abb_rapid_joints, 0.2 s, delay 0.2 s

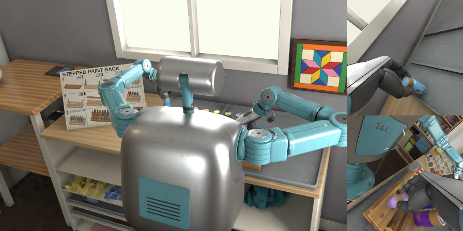R joints 99 55 -80 128 107 -65 -30, 385 -123 132, 1 -4 -100, -17 98 -4, 21, tips 15 29 124, 23 64 125, 6 65 125. L joints 99 51 -83 59 102 -57 -28, 682 384 100, 0 0 -100, -86 51 0, 24, tips 15 -25 125, 24 -64 125, 6 -65 125. Torso joints 177. Base. Camera -887 -479 1082, 75 40 -53, 41 -91 -10
T_ROB_R: MoveAbsJ [98.9,55.0,-79.6,128.0,107.2,-65.5,-29.9], vmax, fine, tool0;
T_ROB_R: g_MoveTo 20.9;
T_ROB_R: Set_thumb [14.8,28.5,124.0];
T_ROB_R: Set_index [23.5,63.8,124.9];
T_ROB_R: Set_middle [5.7,65.1,125.2];
T_ROB_L: MoveAbsJ [98.8,51.3,-82.8,59.0,102.0,-56.8,-27.8], vmax, fine, tool0;
T_ROB_L: g_MoveTo 24.1;
T_ROB_L: Set_thumb [15.1,-25.3,124.5];
T_ROB_L: Set_index [24.4,-63.7,125.3];
T_ROB_L: Set_middle [6.1,-64.9,125.1];
Set_torso [177.2];
Set_base [0.0,0.0,0.0];

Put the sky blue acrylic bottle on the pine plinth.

T_ROB_R: MoveAbsJ [96.3,57.1,-79.6,128.3,106.9,-63.3,-32.9], vmax, fine, tool0;
T_ROB_R: g_MoveTo 22.7;
T_ROB_R: Set_thumb [14.6,27.3,124.1];
T_ROB_R: Set_index [23.8,65.3,125.0];
T_ROB_R: Set_middle [5.7,66.3,125.3];
T_ROB_L: MoveAbsJ [98.8,51.3,-82.8,58.9,102.0,-56.9,-27.8], vmax, fine, tool0;
T_ROB_L: g_MoveTo 6.9;
T_ROB_L: Set_thumb [16.0,-33.7,122.7];
T_ROB_L: Set_index [23.4,-62.5,125.2];
T_ROB_L: Set_middle [6.1,-60.9,124.6];
Set_base [0.0,-0.2,0.0];
